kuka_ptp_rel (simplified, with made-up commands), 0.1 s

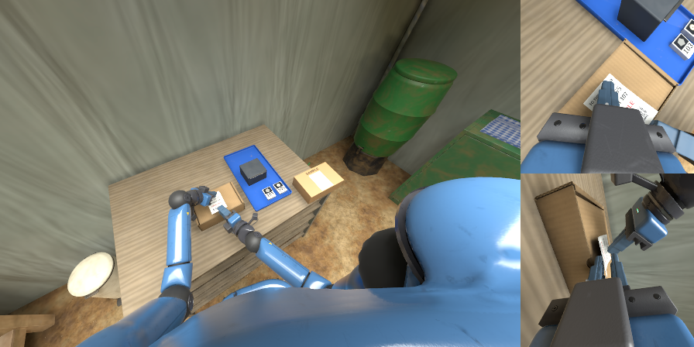R joints -35 -12 96 -50 -8 -36, 496 41 898, 87 46 -20, 20 5 98, 16. L joints -6 10 93 -155 71 140, 597 68 891, 46 -46 -76, -71 -70 0, 0. Torso joints 712. Base. Head -17 52. Camera 101 -22 1631, 59 -18 -79, -29 -96 0

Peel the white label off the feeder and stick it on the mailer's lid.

R: PTP_REL {A1 -0.25, A2 -1.46, A3 1.38, A4 -1.38, A5 -0.15, A6 1.43}
